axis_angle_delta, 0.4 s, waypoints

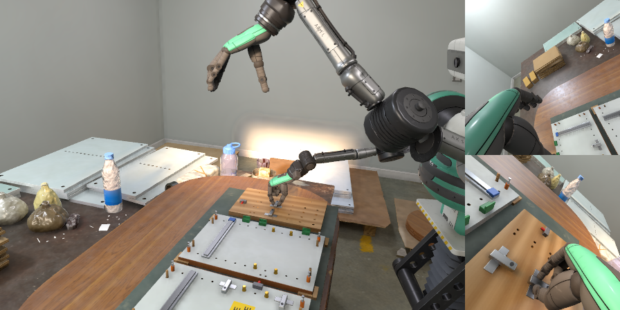R 503 -369 227, 1 -1 -100, 98 -20 1, 2, tips 15 35 124, 16 58 125, 7 44 70, -10 40 62, -21 39 56. L 598 142 768, 0 0 -100, -100 0 0, 96, tips 15 12 123, 21 -106 124, 4 -106 125, -13 -107 122, -28 -104 102. Base. Camera 484 937 884, 15 -93 -33, -99 -16 2

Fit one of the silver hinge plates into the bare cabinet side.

right position: 0.0 0.0 0.6; gripper: 0.0; thumb: 0.1 1.4 -0.4; index: 0.2 -1.3 -0.5; middle: 0.0 0.0 -0.5; ring: 0.0 0.1 -0.5; little: 0.0 0.0 -0.4
left position: 0.0 0.0 0.0
base: 0.0 0.0 0.0
